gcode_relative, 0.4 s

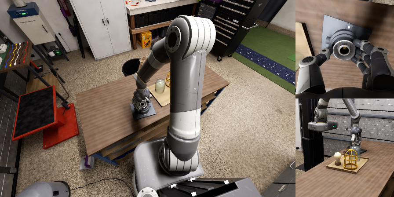R 492 61 94, 0 3 -100, -29 96 3, 70, tips 0 -48 176, 30 32 178, 0 45 178, -30 33 178. Camera 11 139 838, 57 -14 -81, -25 -97 0

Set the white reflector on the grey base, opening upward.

G91 G1 X0.1 Y0.1 Z-0.4 A0.0 B0.0 C0.5 S75.9
M100 (thumb) 0.0 -6.2 0.0
M100 (index) 0.0 5.0 0.8
M100 (middle) 0.0 4.6 0.1
M100 (ring) 0.0 5.8 0.8
